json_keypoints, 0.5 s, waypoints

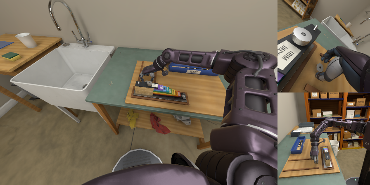R 532 -140 891, 0 0 -100, 41 91 0, 38, tips 12 14 104, 20 64 105, 5 65 105, -8 34 55, -18 33 49. Base. Camera 125 -16 1304, 61 -11 -79, -18 -98 0
{"arm": {"points": [531.6, -140.1, 1010.7, 520.3, -166.5, 890.6, 543.9, -113.2, 890.8], "thumb": [12.2, 13.6, 104.3], "index": [20.0, 64.1, 105.3], "middle": [5.2, 64.9, 104.8], "ring": [-7.9, 34.1, 54.9], "little": [-18.2, 32.5, 49.5]}, "base": [0.0, 0.0, 0.000]}

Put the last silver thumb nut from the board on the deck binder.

{"arm": {"points": [531.0, -140.5, 995.5, 519.5, -167.1, 875.4, 543.3, -113.5, 875.6], "thumb": [12.5, 12.9, 104.2], "index": [20.0, 64.0, 105.4], "ring": [-8.0, 34.2, 55.4], "little": [-18.1, 32.6, 49.6]}, "base": [0.0, 0.1, 0.000]}
